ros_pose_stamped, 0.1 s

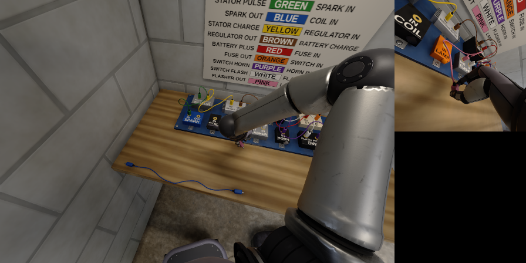R 447 -281 71, -11 -8 -99, 53 -85 1, 4, tips 13 27 105, 13 50 105, 6 37 55, -9 35 49. Base. Head -14 52. Camera 124 -20 616, 60 -15 -78, -25 -97 0
pose: {position: {x: 0.4467, y: -0.2809, z: 0.0714}, orientation: {x: 0.958, y: 0.277, z: -0.065, w: 0.023}}
gripper: {position: 0.0036}
thumb: {thumb_x: 0.0127, thumb_y: 0.0274, thumb_z: 0.1047}
index: {index_x: 0.0134, index_y: 0.0503, index_z: 0.1053}
middle: {middle_x: 0.0056, middle_y: 0.0370, middle_z: 0.0550}
ring: {ring_x: -0.0089, ring_y: 0.0348, ring_z: 0.0490}
base: {forward: 0.0000, left: 0.0000, turn_left: 0.000}
head: {pan: -0.248, tilt: 0.899}

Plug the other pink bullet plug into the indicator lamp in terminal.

pose: {position: {x: 0.4522, y: -0.2767, z: 0.0866}, orientation: {x: 0.981, y: 0.187, z: 0.058, w: -0.007}}
gripper: {position: 0.0000}
thumb: {thumb_x: 0.0139, thumb_y: 0.0341, thumb_z: 0.1030}
index: {index_x: 0.0141, index_y: 0.0438, index_z: 0.1037}
middle: {middle_x: 0.0055, middle_y: 0.0370, middle_z: 0.0554}
ring: {ring_x: -0.0089, ring_y: 0.0349, ring_z: 0.0490}
